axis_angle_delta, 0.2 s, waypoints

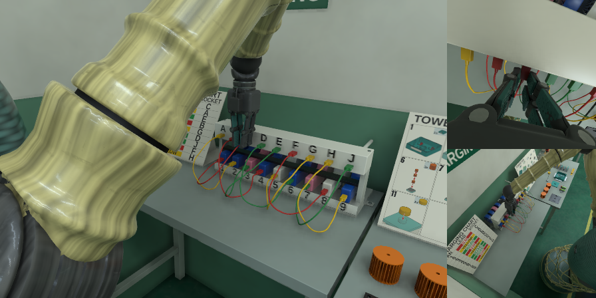R 739 -136 152, -1 -1 -100, -17 -99 1, 15. Base. Camera -48 -472 435, 84 42 -34, 46 -89 2

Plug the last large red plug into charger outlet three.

position: 0.9 -0.2 0.0; rotation: 0.04 -0.99 0.15 0.4; gripper: 0.9
base: 0.0 0.0 0.0
